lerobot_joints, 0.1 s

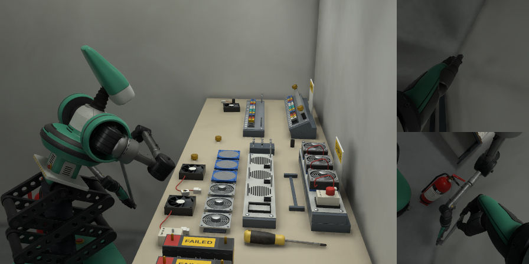R joints 82 1 -76 96 83 -64 -57, 350 243 608, 2 30 -95, -71 68 20, 4, tips 15 33 124, 16 60 125, 7 45 63, -10 43 56, -22 42 51. L joints 16 58 -49 95 -42 -49 -52, 455 426 346, 89 46 -2, -1 6 100, 30, tips 55 -104 74, 27 -143 97, 4 -154 101, -17 -145 98, -40 -123 85. Torso joints 16. Base. Camera -389 -2006 1509, 44 84 -31, 88 -47 -1
{"right_j1.pos": 81.9, "right_j2.pos": 0.7, "right_j3.pos": -76.1, "right_j4.pos": 96.2, "right_j5.pos": 83.3, "right_j6.pos": -63.9, "right_j7.pos": -57.0, "right_grip.pos": 4, "right_thumb_x.pos": 15.0, "right_thumb_y.pos": 33.3, "right_thumb_z.pos": 123.7, "right_index_x.pos": 15.6, "right_index_y.pos": 59.9, "right_index_z.pos": 124.8, "right_middle_x.pos": 6.9, "right_middle_y.pos": 45.1, "right_middle_z.pos": 62.8, "right_ring_x.pos": -10.3, "right_ring_y.pos": 43.0, "right_ring_z.pos": 56.0, "right_little_x.pos": -22.0, "right_little_y.pos": 41.5, "right_little_z.pos": 50.5, "left_j1.pos": 16.1, "left_j2.pos": 58.1, "left_j3.pos": -48.8, "left_j4.pos": 94.5, "left_j5.pos": -41.7, "left_j6.pos": -49.0, "left_j7.pos": -52.1, "left_grip.pos": 31, "left_thumb_x.pos": 55.5, "left_thumb_y.pos": -104.0, "left_thumb_z.pos": 74.2, "left_index_x.pos": 26.7, "left_index_y.pos": -143.5, "left_index_z.pos": 96.5, "left_middle_x.pos": 4.5, "left_middle_y.pos": -154.2, "left_middle_z.pos": 101.0, "left_ring_x.pos": -17.3, "left_ring_y.pos": -144.7, "left_ring_z.pos": 97.8, "left_little_x.pos": -40.1, "left_little_y.pos": -123.1, "left_little_z.pos": 85.1, "t1.pos": 16.1, "forward.pos": 0.0, "left.pos": 0.0, "turn_left.pos": 0.0}

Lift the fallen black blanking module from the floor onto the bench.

{"right_j1.pos": 80.9, "right_j2.pos": 0.6, "right_j3.pos": -75.8, "right_j4.pos": 95.6, "right_j5.pos": 83.2, "right_j6.pos": -64.2, "right_j7.pos": -57.9, "right_grip.pos": 0, "right_thumb_x.pos": 17.4, "right_thumb_y.pos": 58.2, "right_thumb_z.pos": 113.7, "right_index_x.pos": 20.4, "right_index_y.pos": 34.2, "right_index_z.pos": 113.1, "right_middle_x.pos": 6.8, "right_middle_y.pos": 44.6, "right_middle_z.pos": 63.1, "right_ring_x.pos": -10.6, "right_ring_y.pos": 42.4, "right_ring_z.pos": 55.8, "right_little_x.pos": -21.6, "right_little_y.pos": 41.5, "right_little_z.pos": 50.5, "left_j1.pos": 15.8, "left_j2.pos": 57.5, "left_j3.pos": -48.6, "left_j4.pos": 93.8, "left_j5.pos": -41.8, "left_j6.pos": -48.7, "left_j7.pos": -52.4, "left_grip.pos": 31, "left_thumb_x.pos": 55.6, "left_thumb_y.pos": -104.0, "left_thumb_z.pos": 74.1, "left_index_x.pos": 26.8, "left_index_y.pos": -143.7, "left_index_z.pos": 96.6, "left_middle_x.pos": 4.7, "left_middle_y.pos": -153.7, "left_middle_z.pos": 101.5, "left_ring_x.pos": -17.3, "left_ring_y.pos": -144.6, "left_ring_z.pos": 97.9, "left_little_x.pos": -40.2, "left_little_y.pos": -122.9, "left_little_z.pos": 85.3, "t1.pos": 20.5, "forward.pos": 0.0, "left.pos": 0.0, "turn_left.pos": 0.0}
